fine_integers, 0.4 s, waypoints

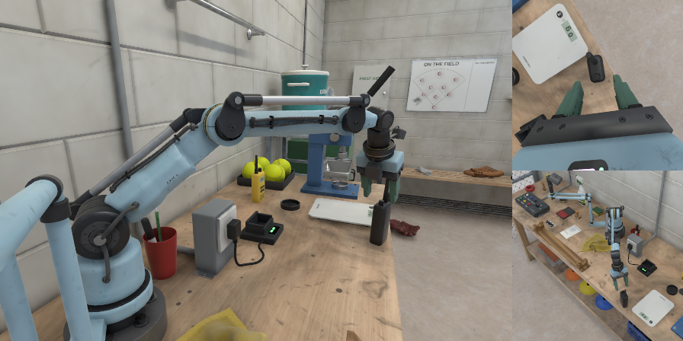R 626 41 154, 35 16 -92, 42 -91 0, 56. Camera 66 -458 412, 38 88 -28, 92 -39 0
62648,4135,15358,-29305,-6436,-5813,5578

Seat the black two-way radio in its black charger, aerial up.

64309,4974,10935,-29304,-6446,-5823,5578
